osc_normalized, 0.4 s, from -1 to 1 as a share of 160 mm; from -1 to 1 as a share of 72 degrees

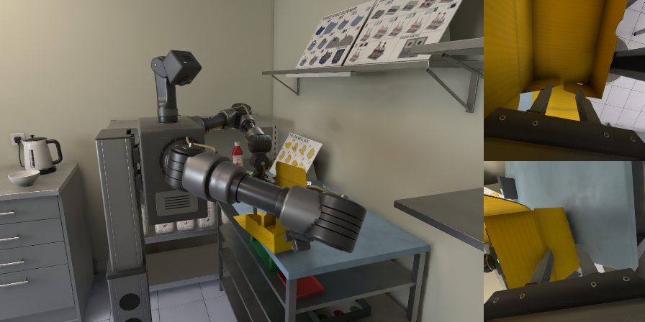R 440 -119 925, 20 75 -63, 0 -64 -77, 43. L 424 151 929, -1 -14 -99, -100 0 1, 46. Base. Camera -38 -1055 1479, 29 92 -25, 95 -30 -1

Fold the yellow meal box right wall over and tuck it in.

[-0.002, 0.009, 0.009, -0.002, -0.001, 0.000, 0.21, 0.000, 0.000, 0.000, 0.000, 0.000, 0.000, 0.17, 0.000, 0.000, 0.000]
